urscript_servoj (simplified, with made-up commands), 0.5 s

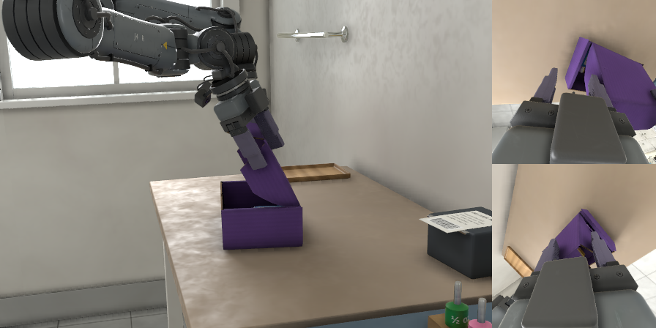R joints 5 -1 -50 82 47 -63 57, 443 -8 974, 45 -5 -89, -72 -61 -33, 64. L joints 26 23 -29 64 -67 -42 79, 495 203 950, 6 -24 -97, -11 -97 23, 62. Torso joints 701. Base. Camera 54 -996 1182, 33 92 -21, 94 -34 -3
right: servoj([0.0861, -0.0243, -0.8696, 1.4361, 0.8199, -1.1043, 0.9902])
right: rq_move(82)
left: servoj([0.4524, 0.4067, -0.5104, 1.1183, -1.1740, -0.7369, 1.3743])
left: rq_move(88)
set_torso([0.701])
set_base([0.000, 0.000, 0.0000])

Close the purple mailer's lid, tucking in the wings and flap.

right: servoj([0.0402, -0.0236, -1.1251, 1.2343, 1.0577, -0.6416, 1.0996])
right: rq_move(85)
left: servoj([0.3962, 0.4190, -0.5350, 1.1011, -1.0702, -0.6992, 1.2957])
left: rq_move(87)
